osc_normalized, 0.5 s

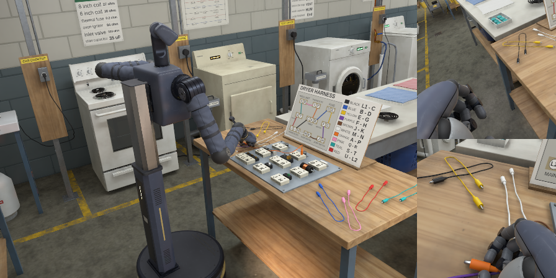R 500 -62 -11, 7 48 -87, 99 -14 0, 3, tips 18 33 107, 19 58 108, 6 43 74, -10 40 66, -21 40 59. L 320 432 271, -6 -33 -94, -99 17 0, 13, tips 17 -27 106, 18 -67 108, 6 -44 74, -10 -40 66, -21 -39 60. Base. Camera -757 -1612 865, 50 78 -38, 82 -57 -8

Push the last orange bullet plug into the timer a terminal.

[0.000, 0.000, 0.000, 0.000, 0.000, 0.000, 0.99, 0.001, 0.050, -0.030, 0.005, -0.049, -0.033, 0.000, -0.002, -0.016, 0.001, 0.002, -0.016, 0.002, 0.000, -0.007, 0.000, 0.000, 0.000, 0.000, 0.000, 0.000, 0.72, 0.000, 0.000, 0.000, 0.000, 0.000, 0.000, 0.000, 0.000, 0.000, 0.000, 0.000, 0.000, 0.000, 0.000, 0.000, 0.000, 0.000, 0.000]
